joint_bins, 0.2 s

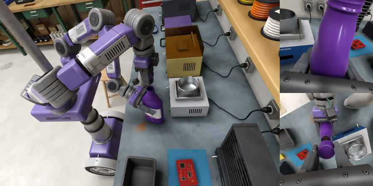R joints 24 50 73 72 118 -102 -127, 517 -153 1189, 0 0 -100, 24 97 0, 38. L joints -21 63 15 112 22 -60 142, 528 -159 1002, 85 -36 -38, -38 -92 0, 64. Torso joints 293. Camera 590 -604 1635, -17 63 -75, 98 7 -16

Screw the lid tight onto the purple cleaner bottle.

129 130 132 128 125 126 84 79 128 128 128 128 128 128 128 148 128
